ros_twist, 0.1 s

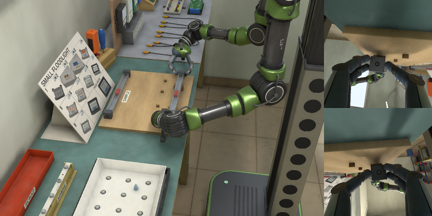R 420 -179 53, -10 83 -55, -99 -10 3, 30, tips 0 -24 144, 12 21 145, -12 26 147. L 419 170 54, -8 -82 -56, 100 -8 -3, 32, tips 0 24 144, 12 -26 147, -12 -26 147. Base. Camera 226 1437 1062, 14 -79 -60, -99 -17 0

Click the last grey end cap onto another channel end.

right_twist: {linear: {x: 0.000, y: 0.000, z: 0.000}, angular: {x: 0.00, y: 0.00, z: 0.00}}
right_gripper: {position: 0.041}
right_thumb: {thumb_x: 0.000, thumb_y: -0.036, thumb_z: 0.010}
right_index: {index_x: 0.000, index_y: 0.029, index_z: 0.010}
right_middle: {middle_x: 0.000, middle_y: 0.017, middle_z: -0.002}
left_twist: {linear: {x: 0.000, y: 0.000, z: 0.000}, angular: {x: 0.00, y: 0.00, z: 0.00}}
left_gripper: {position: 0.042}
left_thumb: {thumb_x: 0.000, thumb_y: 0.037, thumb_z: 0.010}
left_index: {index_x: 0.000, index_y: -0.016, index_z: -0.001}
left_middle: {middle_x: 0.000, middle_y: -0.017, middle_z: 0.000}
cmd_vel: {linear: {x: 0.000, y: 0.000}, angular: {z: 0.00}}
